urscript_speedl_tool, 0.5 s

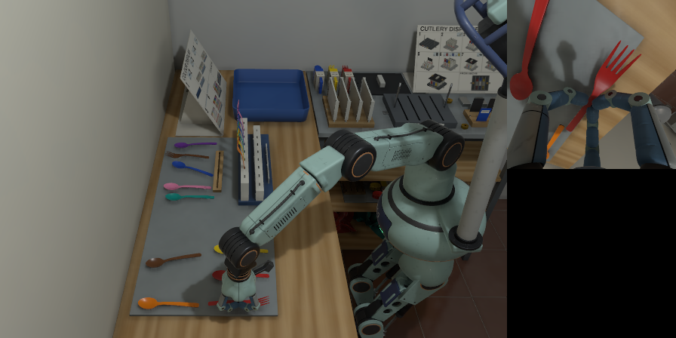R -20 1092 719, -1 100 5, 2 5 -100, 6, tips 0 -14 133, 7 6 129, -7 6 130. Base. Camera 1973, 1 65 76, 100 -2 0

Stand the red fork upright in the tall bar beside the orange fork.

speedl(in_tool([0.001, -0.049, -0.060, -0.17, 0.16, 0.21]), a=5)
rq_move(255)
set_thumb([0.000, 0.000, 0.000])
set_index([0.000, 0.000, 0.000])
set_middle([0.000, 0.000, 0.000])
set_base([0.000, 0.000, 0.000])
